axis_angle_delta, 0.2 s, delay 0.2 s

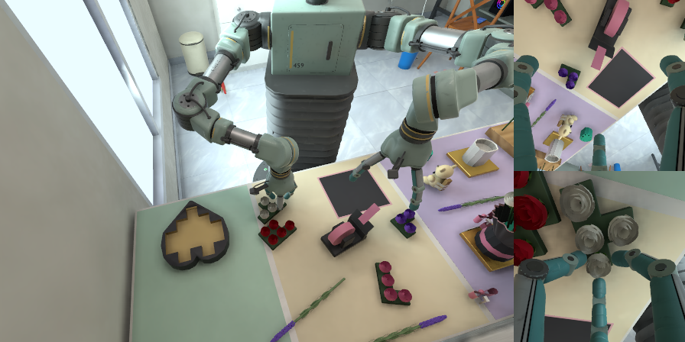R 477 -82 39, 0 0 -100, -100 -7 0, 35, tips 0 -26 146, 22 12 146, -22 12 146. L 541 184 266, 0 0 -100, 0 -100 0, 142, tips 0 82 147, 71 -41 147, -71 -41 147. Base. Camera 947 -62 791, -61 -12 -78, -11 99 -6

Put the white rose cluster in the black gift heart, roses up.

right position: 0.0 0.0 -0.3; rotation: 0.16 -0.97 0.15 0.1; gripper: 3.0; thumb: 0.0 0.4 0.0; index: -0.3 -0.1 0.0; middle: 0.3 -0.1 0.0
left position: 0.0 0.0 0.0; rotation: 0.29 -0.95 -0.08 0.1
